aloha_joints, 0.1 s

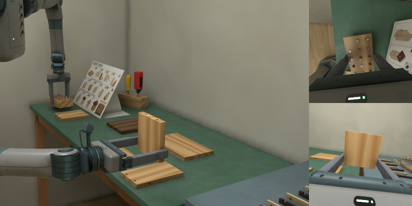R joints -8 18 19 97 105 -45 -83, 596 -362 209, 87 49 0, 49 -87 0, 119. L joints -39 100 -52 84 7 14 -140, 122 781 58, 0 0 -100, 76 65 0, 90. Torso joints 877. Base. Camera 525 -1381 599, 7 97 -25, 100 -7 3
[-0.689, 1.745, -0.902, 1.461, 0.120, 0.245, -2.437, 0.70, -0.131, 0.323, 0.338, 1.689, 1.831, -0.792, -1.446, 0.93, 0.877, 0.000, 0.000, 0.000]

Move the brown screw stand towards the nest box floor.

[-0.643, 1.821, -0.972, 1.566, 0.285, 0.213, -2.296, 0.62, -0.131, 0.322, 0.338, 1.689, 1.831, -0.793, -1.446, 0.85, 0.877, 0.000, 0.000, 0.000]
